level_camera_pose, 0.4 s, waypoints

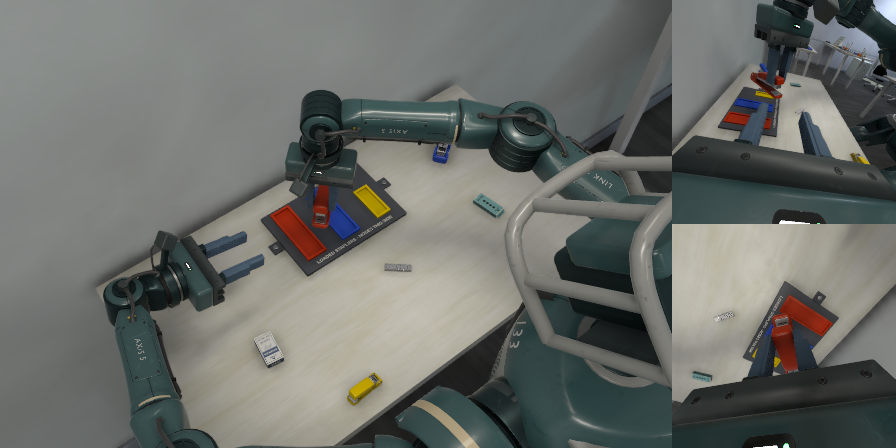R -35 972 743, -2 100 -1, -99 -2 15, 26. L -154 958 634, 81 18 56, 57 0 -82, 44. Base. Camera 1124, -1 81 58, 100 1 0
R491743436498600499401498515026 L461740408581518556557500418044 B500500500

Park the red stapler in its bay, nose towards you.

R487746436499600500406499467023 L462740408
